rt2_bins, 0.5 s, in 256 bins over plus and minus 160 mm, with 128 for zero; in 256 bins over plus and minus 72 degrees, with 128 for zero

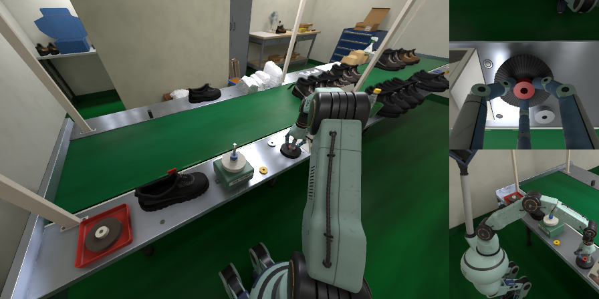R 387 -458 37, 1 0 -100, 52 86 0, 32, tips 0 -24 147, 21 12 147, -21 12 147. Base. Camera 51 170 618, 62 -35 -70, -50 -87 0

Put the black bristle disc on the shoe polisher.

0 128 128 129 128 128 128 231 128 139 122 113 119 119 142 120 119 128 128 128
